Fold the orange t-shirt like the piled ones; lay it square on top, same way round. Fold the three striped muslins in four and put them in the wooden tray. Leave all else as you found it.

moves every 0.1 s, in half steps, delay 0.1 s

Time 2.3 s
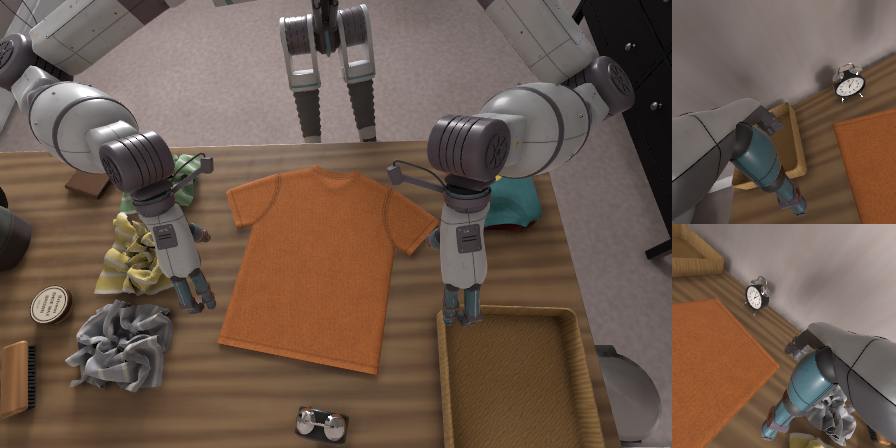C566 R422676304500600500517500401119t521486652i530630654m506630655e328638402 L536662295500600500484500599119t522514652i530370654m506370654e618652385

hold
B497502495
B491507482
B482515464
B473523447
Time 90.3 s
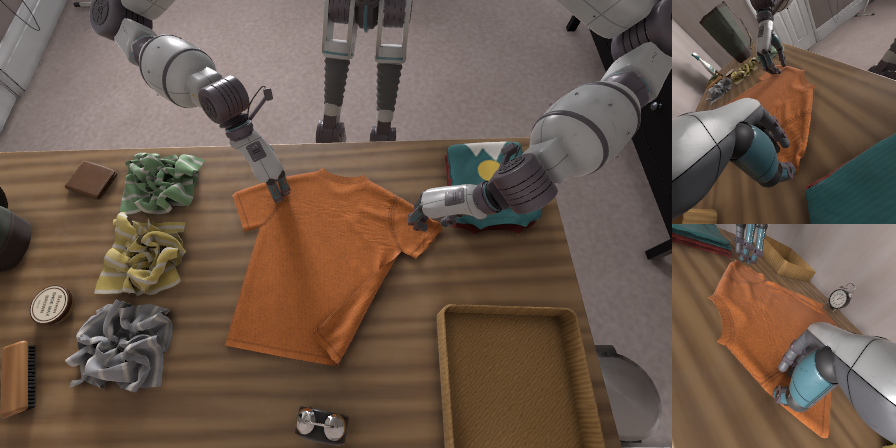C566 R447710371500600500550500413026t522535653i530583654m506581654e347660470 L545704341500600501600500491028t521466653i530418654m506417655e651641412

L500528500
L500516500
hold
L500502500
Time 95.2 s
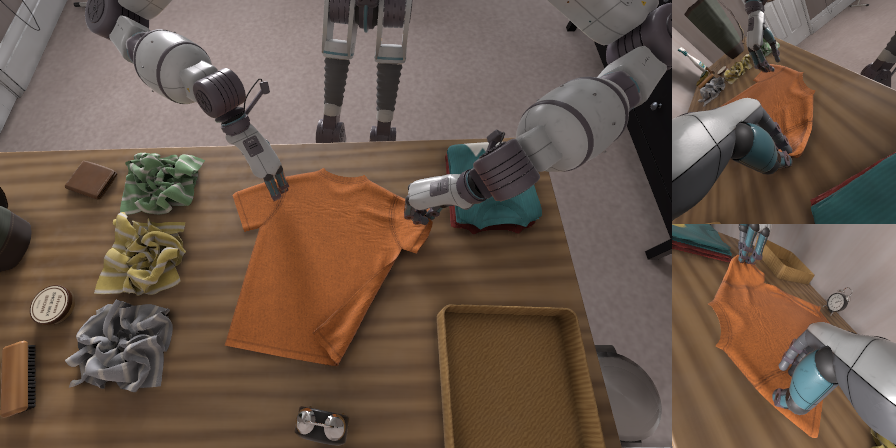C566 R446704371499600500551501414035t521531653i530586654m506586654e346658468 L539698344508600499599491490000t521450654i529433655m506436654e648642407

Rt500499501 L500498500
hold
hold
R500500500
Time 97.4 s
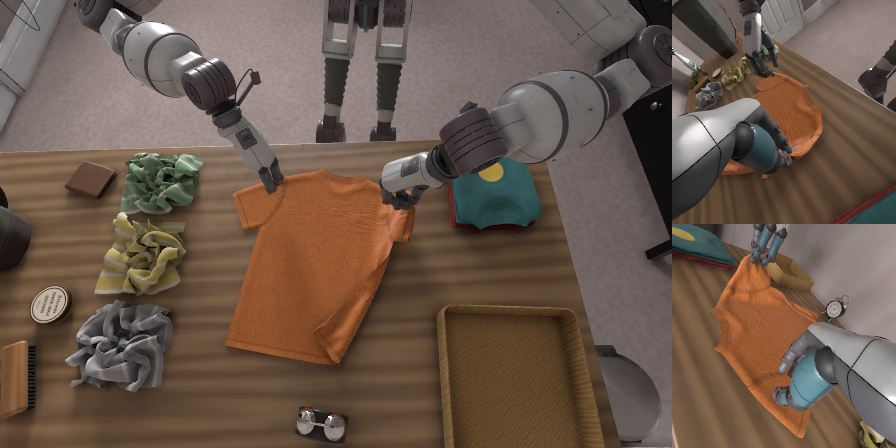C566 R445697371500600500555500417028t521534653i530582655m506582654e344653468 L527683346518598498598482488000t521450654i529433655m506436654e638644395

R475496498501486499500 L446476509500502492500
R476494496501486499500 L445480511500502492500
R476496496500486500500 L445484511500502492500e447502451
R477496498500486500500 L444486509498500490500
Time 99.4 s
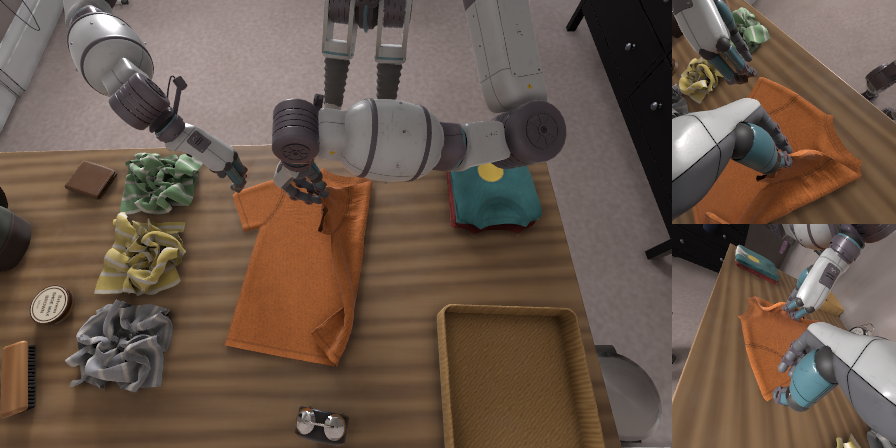C566 R421692368500600499588500453028t521534653i530582655m506582654e336637473 L475691355549587492585450485000t521450654i529433655m506436654e581654363

R480500497500486500500 L477554503497502492500
R483500497500488500500 L483552503498502493500
R483500497501488501500 L490546502498500493500e482508502
R487500499501490501500 L493536502500500494500
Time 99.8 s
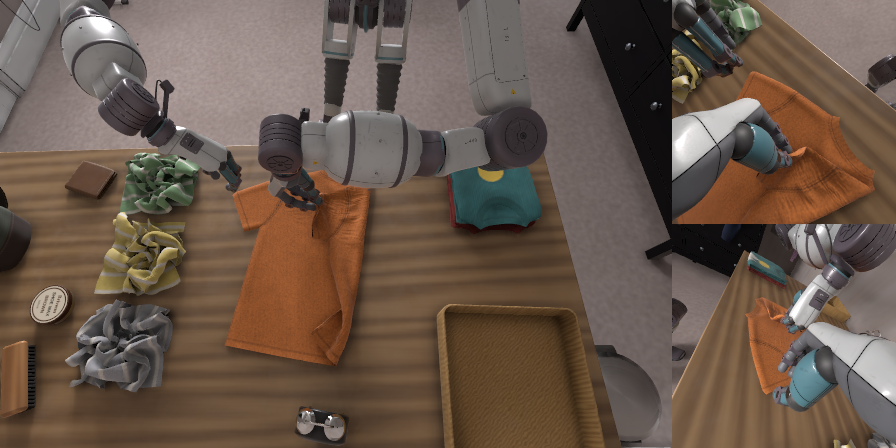C566 R417692368500600500592499461028t521534653i530582655m506582654e336636472 L471701356554584490582445485000t521450654i529433655m506436654e574657364

R493500499 L497526500499500496500
R496502499500498500500 L499514501
hold
hold
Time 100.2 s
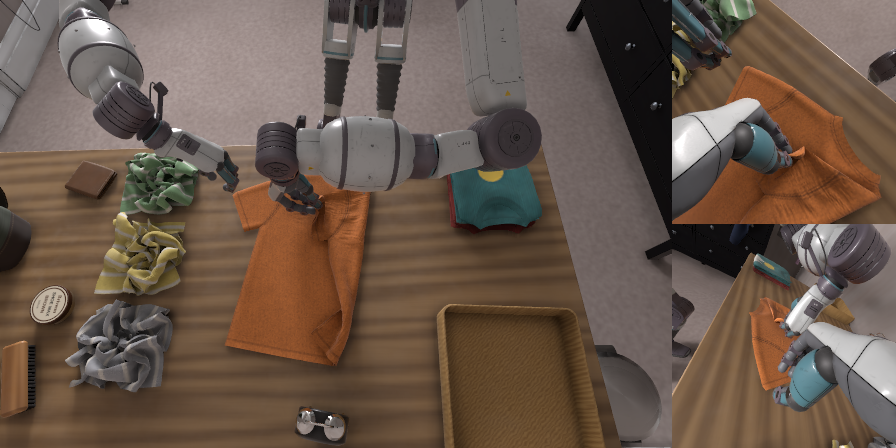C566 R416692367500600500594500465028t521534653i530582655m506582654e336637471 L471706356557582490581443486000t521450654i529433655m506436654e572658364

L500500500
hold
L503496500
L507488498500500503500
L514476497500500506500
L523466494503500508500
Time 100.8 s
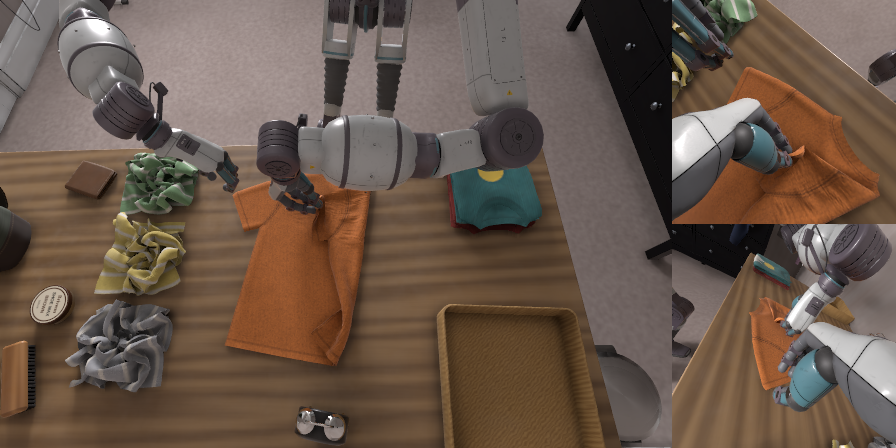C566 R416692367500600500594500465028t521534653i530582655m506582654e336637471 L471704356555583490581444486000t521450654i529433655m506436654e573658364

L528458494503500511500
L532452492503500511500
L537452494502500513500
L541454492503500514500
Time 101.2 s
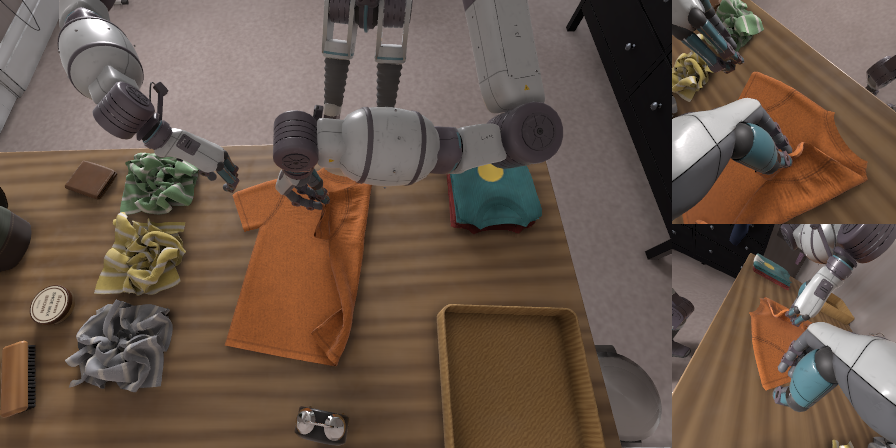C566 R416692367500600500594500465028t521534653i530582655m506582654e336637471 L477696355549587491585450485000t521450654i529433655m506436654e581656364

L547460492503498514500
L551464491504498513500
L551466491504498513500
L552466489503496514500
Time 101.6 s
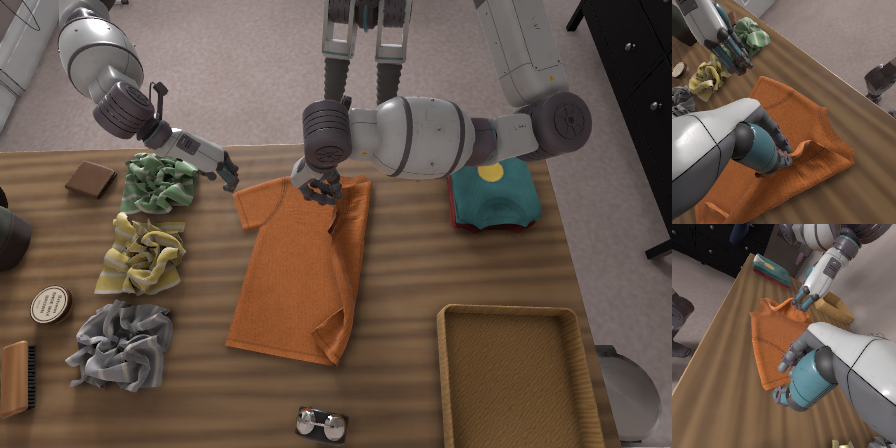C566 R416692367500600500594500465028t521534653i530582655m506582654e336637471 L486688353540591493590459484000t521450654i529433655m506436654e593654367

L554468491503496514500
L555470489502496513500
L556476491502498513500
L558486489503500511500
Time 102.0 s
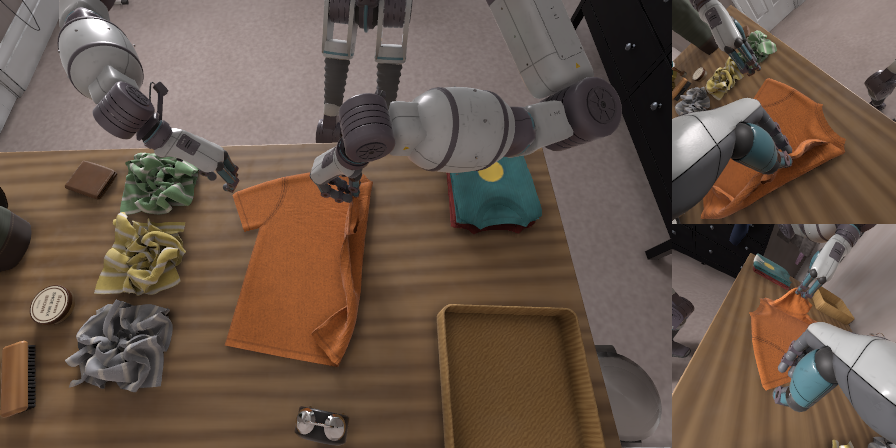C566 R416692367500600500594500465028t521534653i530582655m506582654e336637471 L496682351531595495594468486000t521450654i529433655m506436654e607651372

L561496489503500511500
L562498488503500511500
L561498489503498511500e569482544
L556498491503500511500
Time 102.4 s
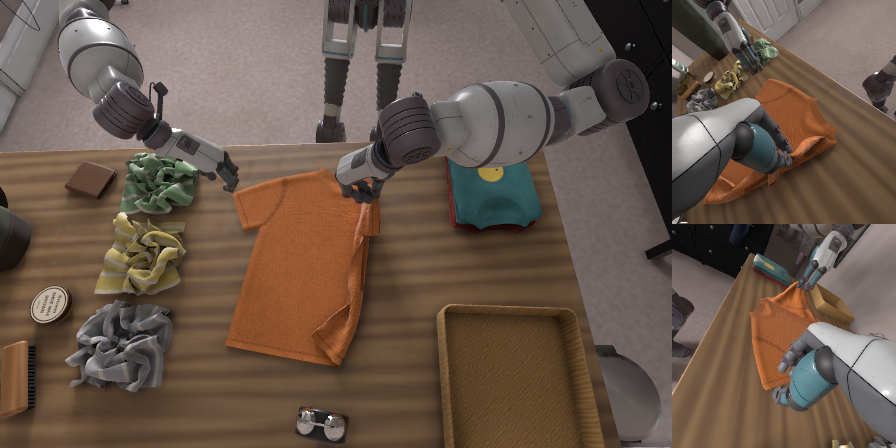C566 R416692367500600500594500465028t521534653i530582655m506582654e336637471 L508680349523597496596477485000t521450654i529433655m506436654e620649380

L530500495501500504500
L484500502500500494500
L448504508498500487500
L435510509497500483500
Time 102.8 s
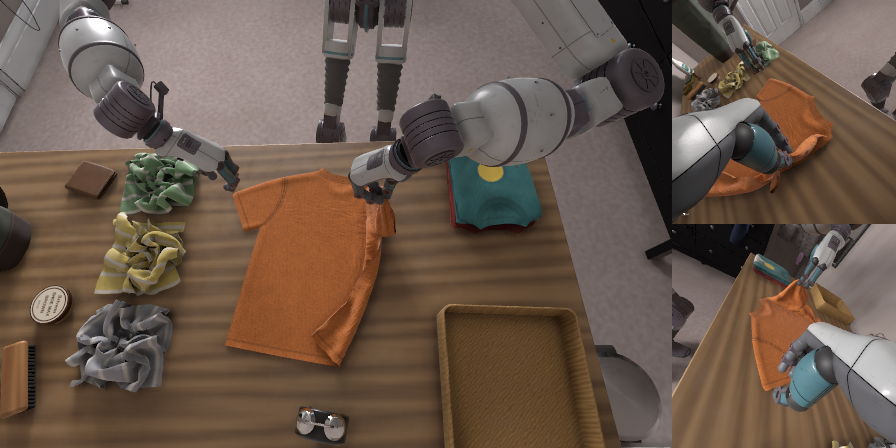C566 R416692367500600500594500465028t521534653i530582655m506582654e336636471 L511680349522598497596478485000t521450654i529433655m506436654e626647384

L437516511497500483500
L439516511497500483500
R501498501 L441520512497500483500
L442524511496502485500
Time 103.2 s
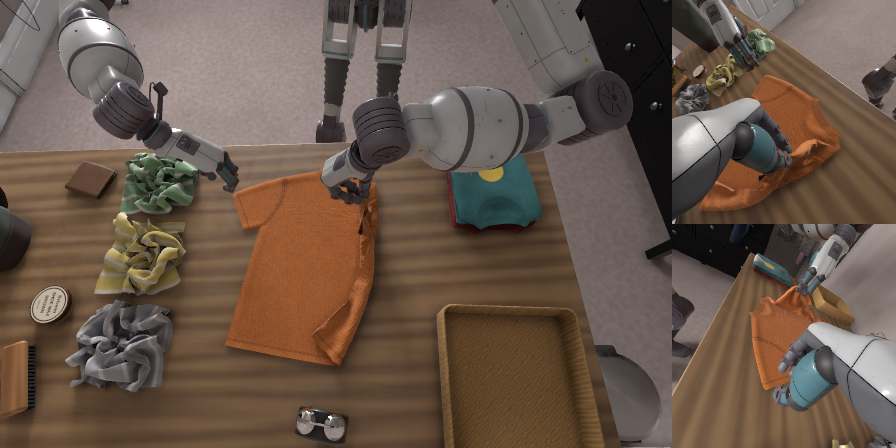C566 R416692367500600500594500465028t521534653i530582655m506582654e336637471 L499683351533594496593466486000t521450654i529432655m506436654e612650375

L445530511497502486500
L449536509497504486500
L451538508497504486500
L452540509497504486500e435508476
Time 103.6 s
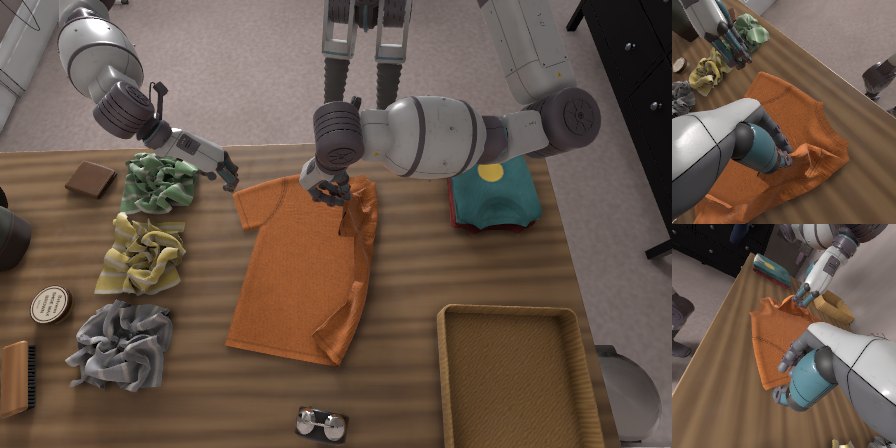C566 R416692367500600500594500465028t521534653i530582655m506582654e336636471 L489689353543590493589457485000t521450654i529432655m506436654e597653369

L455542509497502486500
L462548508497502486500
L468548505497502489500
L473546505498502490500
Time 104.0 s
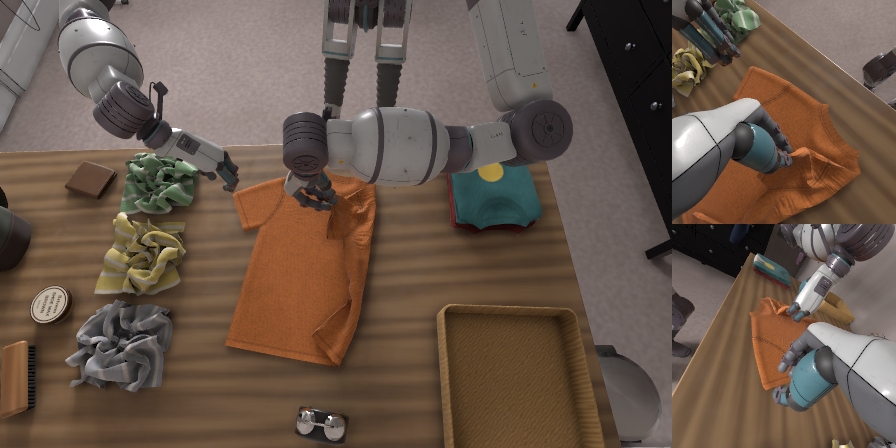C566 R416692367500600500594500465028t521534653i530582655m506582654e336637471 L481697354551586491584448485000t521450654i529432655m506436654e585655365

L479540505498500493500
L483532503497500494500
L490520502
L496508501499500499500
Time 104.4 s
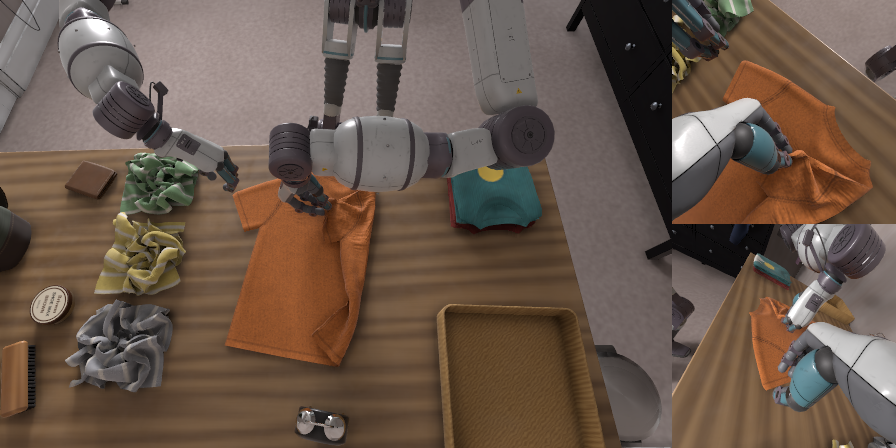C566 R416692367500600500594500465028t521534653i530582655m506582654e336637471 L476705355556582490581443485000t521450654i529432655m506436654e578658365

hold
hold
hold
L497500500
L493500502
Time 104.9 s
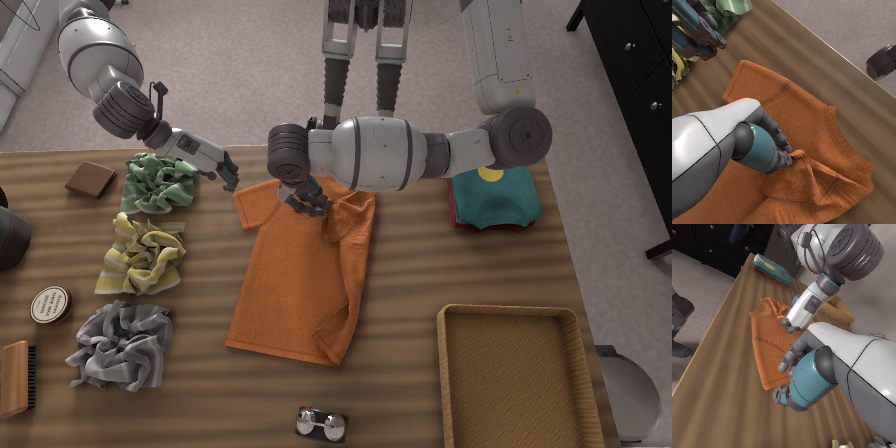C566 R416692367500600500594500465028t521534653i530582655m506582654e336637471 L476706355556582489581443485000t521450654i529432655m506436654e577659365

L490500502
L492500503
hold
hold
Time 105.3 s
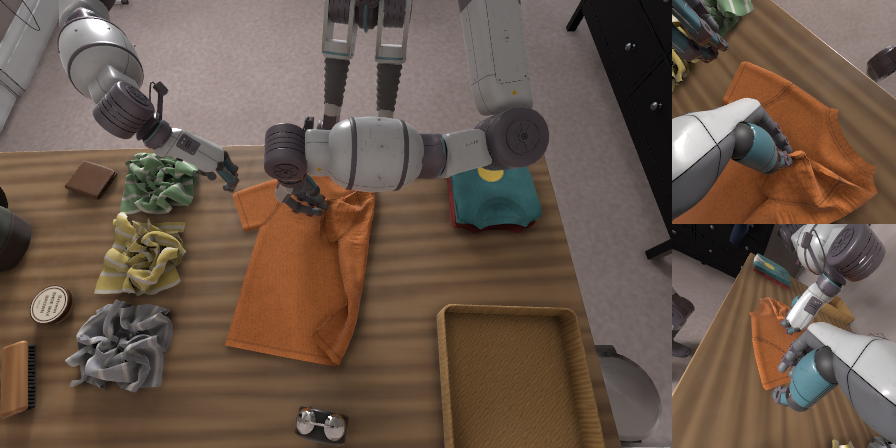C566 R416692367500600500594500465028t521534653i530582655m506582654e336637471 L475706355556582490581443485000t521450654i529432655m506436654e576659365

hold
Lt505461481i499527487
Lt504473488i500518492m500504497
L499500499t501497497i500499498m500491500
Lt500515499i499487499m500485500
Lt500519500i499485499m500482501
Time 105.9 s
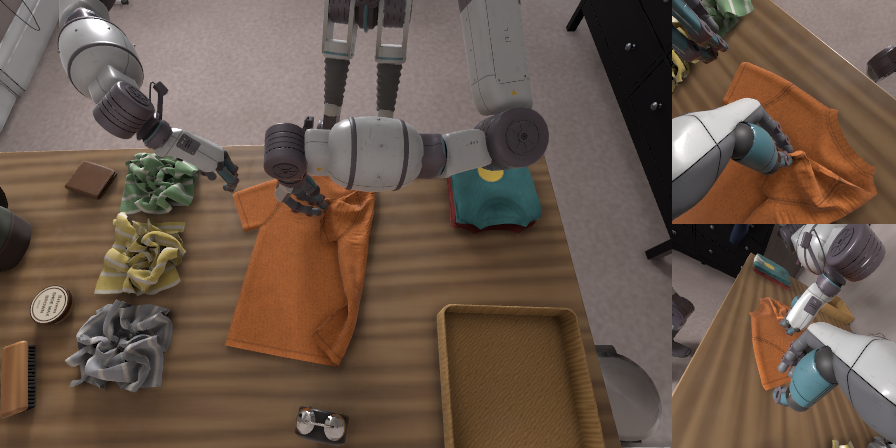C566 R416692367500600500594500465028t521534653i530582655m506582654e336637471 L474706355556582490581443485000t521449653i531432655m506434653e575659365

Lt500518501i499487500
Lt500507501i500495501m500495501
Lt500501500
Lt500499500i500501500m500501500
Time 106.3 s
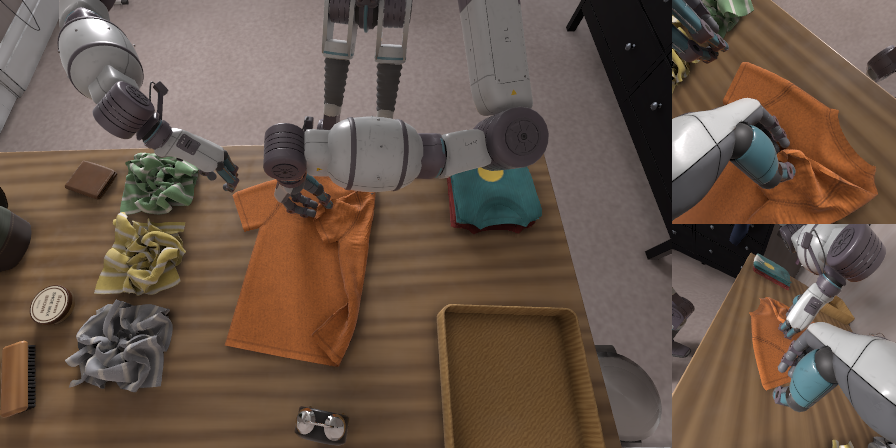C566 R416692367500600500594500465028t521534653i530582655m506582654e336637471 L474706355556582490581443485031t521468653i530416654m506417654e575659365

Lt500499500m500501500
Lt500499500
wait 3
L499500501
L494500503
L489498503
L483496503
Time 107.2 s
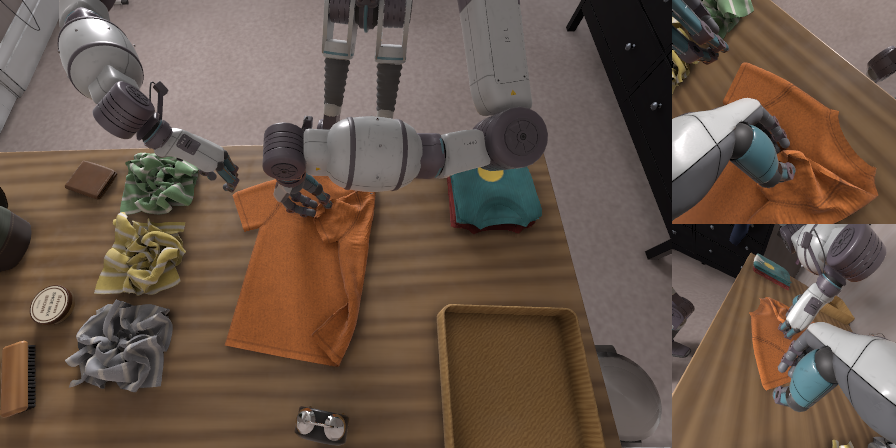C566 R416692367500600500594500465028t521534653i530582655m506582654e336637471 L474706356556582490581443485028t521467653i530418654m506418654e575659365

L477494503
L473490505
L472484503
L473478505
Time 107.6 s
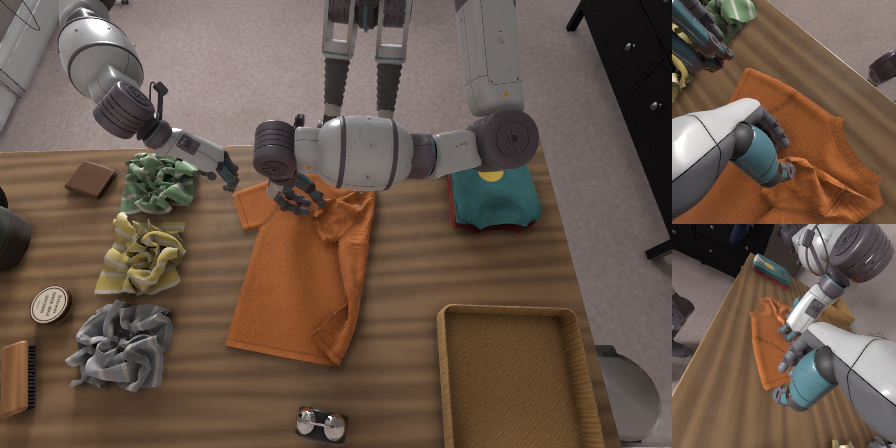C566 R416692367500600500594500465028t521534653i530582655m506582654e336637471 L470705356556582490581443485028t521467653i530418654m506418654e571659364

L479474502
L483470503
L487468502
L490472502
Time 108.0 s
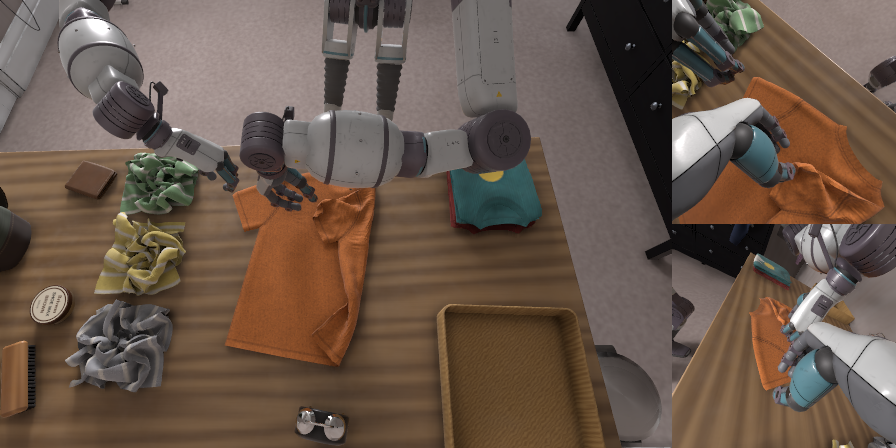C566 R416692367500600500594500465028t521534653i530582655m506582654e336637471 L465699357556582490581443485028t521467653i530418654m506418654e566657362

L492474500e490482490
L493478502e494476489
L494484500e497474486
L497494500e500484492
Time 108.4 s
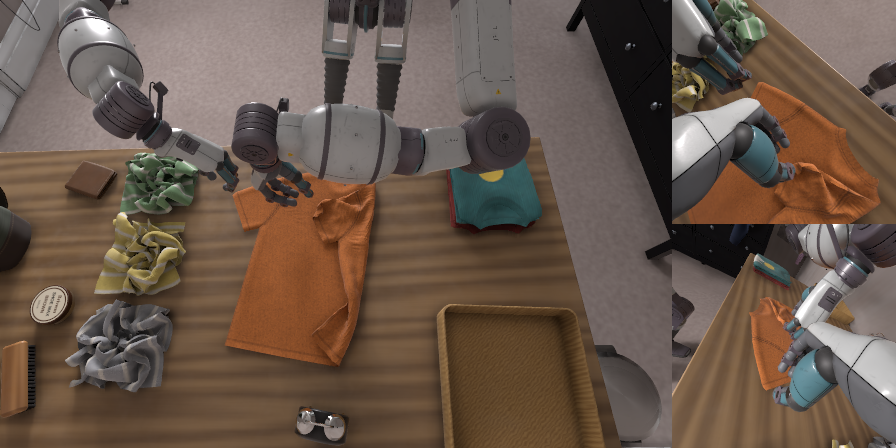C566 R416692367500600500594500465028t521534653i530582655m506582654e336637471 L463694357556582489581443485028t521467653i530418654m506418654e564654360

L500498500
hold
hold
hold
R506498491500504500500 L510498493501500501500t500504500i500496500m500496500
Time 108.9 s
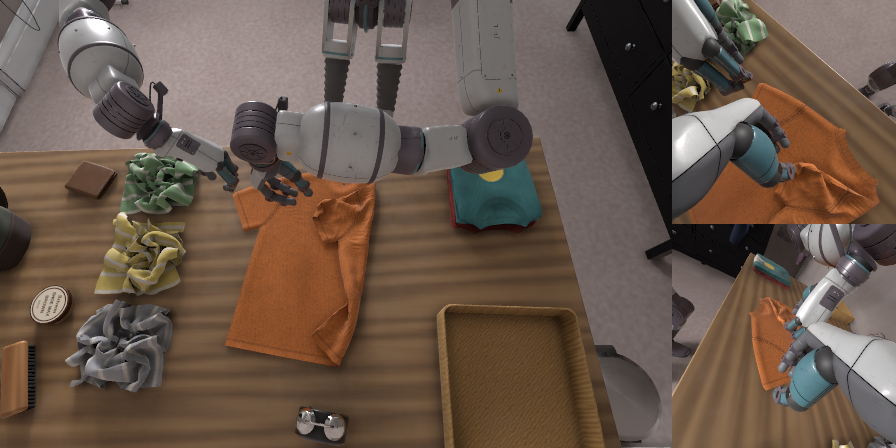C566 R416692367500600500594500465028t521534653i530582655m506582654e336637471 L463693357556582490581443485028t521467653i530418654m506418654e564652359

R512496481500510500500 L520494486501498504500t500507500i500493500m500492500
R522494469500518500500 L532490475500498506500t500510500i500490500m500490500
R529492461500524500500 L542488468502498507500
R539492454499526501500 L549484461502498507500
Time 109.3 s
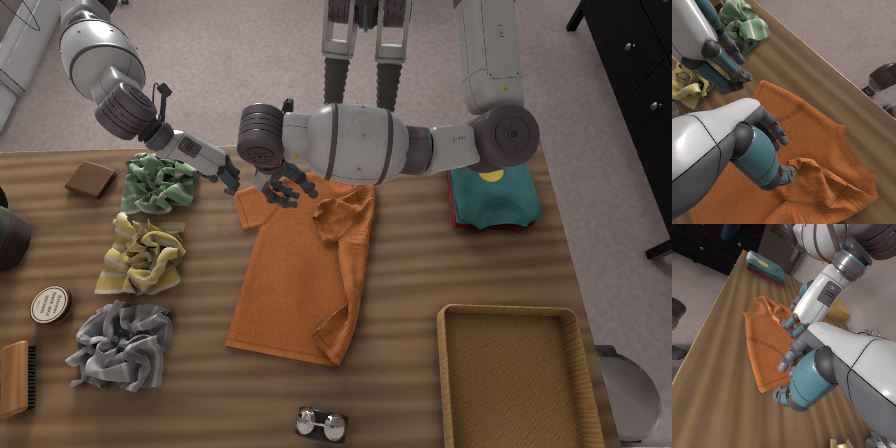C566 R418691364500600500591500459028t521534653i530582655m506582654e337638469 L466692355555583490582445485042t521473653i530410654m506410654e568651359

R545492451499528501500 L555482458503498508500
R552494450499526501500 L557482455502498510500
R553494451500524500500 L559482454502498510500
R556498454500520500500 L557482455502498510500
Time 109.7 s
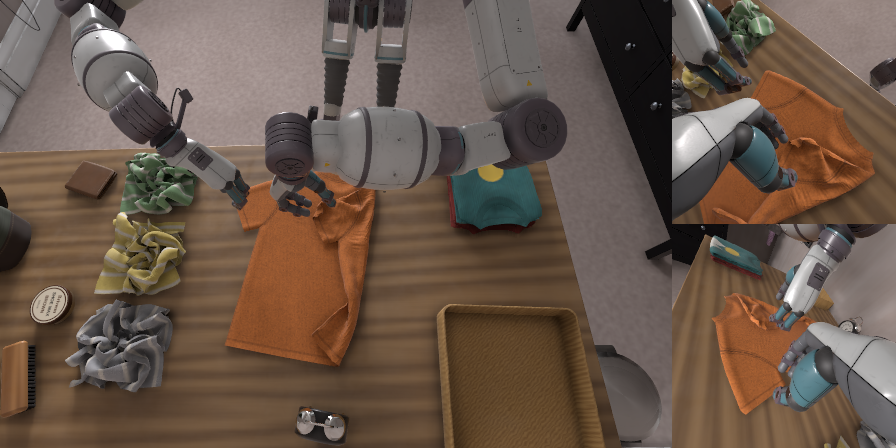C566 R426690355500600500582500443028t521534653i530582655m506582654e341644460 L477689347550586492585450486050t521477653i530407654m506407654e580650361

R557498455497518500500e530528446 L554484453502498510500
R559500457497518500500 L550488448503496508500
R559500460497516500500 L546490444502496507500
R559502460500516500500 L540494439502498507500
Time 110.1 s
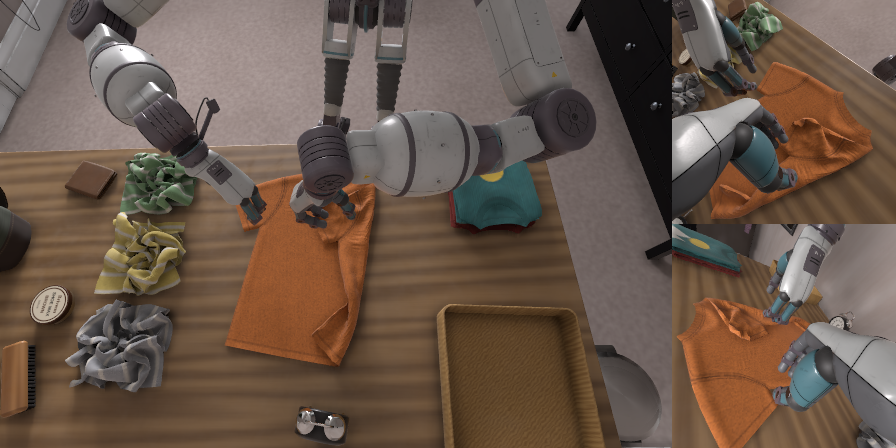C566 R438689346500600500574500432028t521534653i530582655m506582654e347650449 L487686337544590494589456487050t521477653i530407654m506407654e592648364

R559500460499516501500 L533498434500498506500
R560500458499516501500 L527500432500498506500
R560500461497516500500 L523502433499498504500
R560502464499514499500 L520502430499498504500e503486494
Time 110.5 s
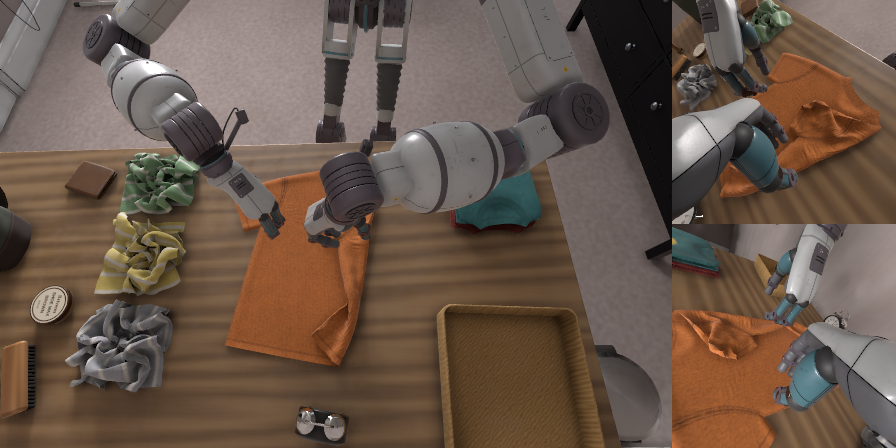C566 R448689338500600500567500425028t521534653i530582655m506582654e356657438 L493686326540591495591459488050t521477653i530407654m506407654e596646365

R562502465500514500500 L519504429499496504500
R565504468500512500500 L519504429
R566506472499510501500 L517506430500498506500
R568510476497508500500e547518457 L513506429
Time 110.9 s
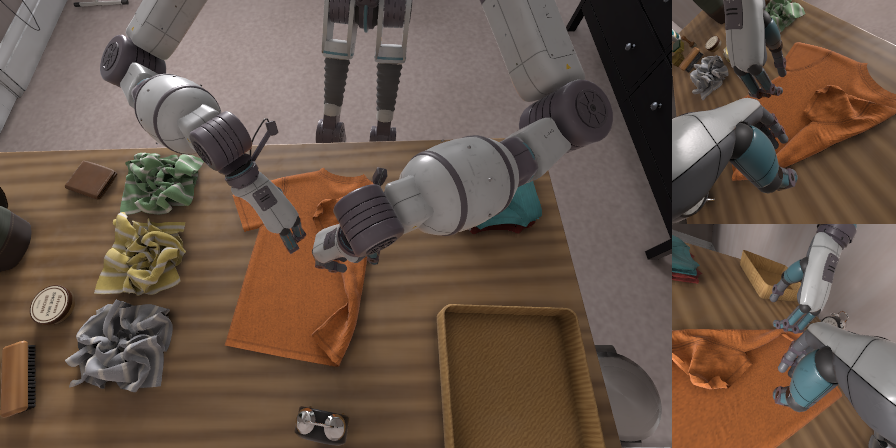C566 R462690330500600501558500418028t521534653i530582655m506582654e366662427 L498686311537593497592462490050t521477653i530407654m506407654e596644363

R568510479497506500500 L507508429499498504500
R568510482500506500500 L496510429499498501500
R568512482500506500500 L485516432499498501500
R568518482 L475522437
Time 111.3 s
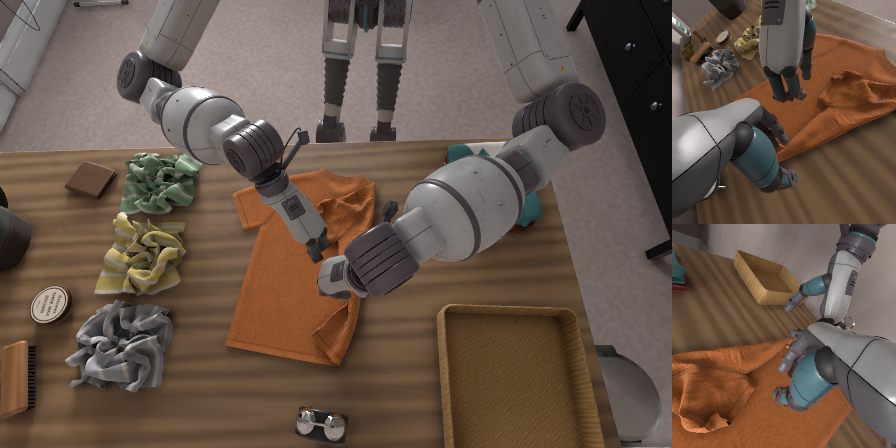C566 R475692326500600500554500416028t521534653i530582655m506582654e376666419 L499688297535594498593465491050t521477653i530407654m506407654e590643361

R565526485497504500500 L469530442
R558536486497504500500 L465536450
R549544489499504499500 L467544459
R531552491500502500500 L476550473e463506495
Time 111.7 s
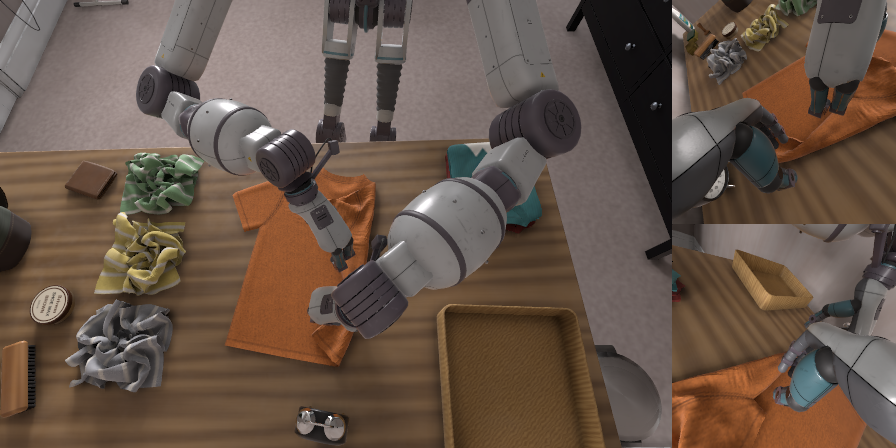C566 R487696323500600500551500414028t521534653i530582655m506582654e386671413 L495693286534594498593466491050t521477653i530407654m506407654e578642357

R515552496 L486554486
R504548499 L494544494
R504534501 L496534499499500501500
R500518500 L500518500
